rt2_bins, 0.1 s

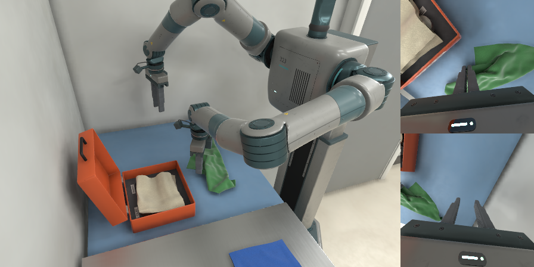R 512 -378 168, 0 0 -100, 5 -100 0, 44. L 484 -59 31, 0 0 -100, -65 -76 0, 4. Base. Camera 883 617 749, -42 -71 -57, -87 50 2

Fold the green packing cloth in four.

0 128 128 128 128 128 128 168 130 129 132 128 128 132 242 128 128 128
